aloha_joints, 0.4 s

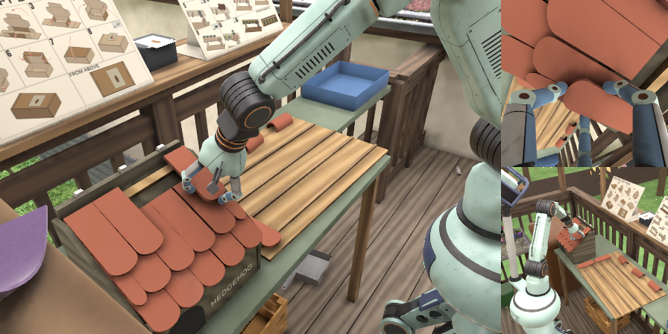R joints -28 20 103 -38 34 72, 525 198 237, 44 -10 -89, 86 -25 45, 62, tips 0 -37 146, 34 20 146, -34 20 146. Torso joints 276. Base. Camera 166 743 728, 36 -74 -57, -91 -40 -4
[-0.487, 0.355, 1.798, -0.662, 0.600, 1.248, 0.43, 0.000, -0.037, 0.146, 0.034, 0.020, 0.146, -0.034, 0.020, 0.146, 0.276, 0.000, 0.000, 0.000]

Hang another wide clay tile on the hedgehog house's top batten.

[-0.476, 0.356, 1.808, -0.645, 0.586, 1.228, 0.34, 0.000, -0.036, 0.145, 0.032, 0.020, 0.146, -0.032, 0.019, 0.146, 0.276, 0.000, 0.000, 0.000]
